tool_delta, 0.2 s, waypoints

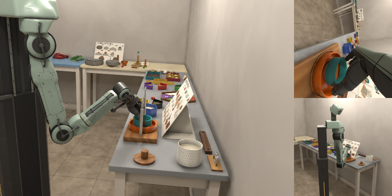R 3 540 1396, 63 77 9, -14 0 99, 70, tips 19 -5 149, 19 116 150, 8 54 76, -13 51 68. Base. Camera 632, 2 29 96, 100 -5 0

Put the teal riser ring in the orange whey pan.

R502498506500500500484t500513502i500487502m500500501r500499501 B500500501
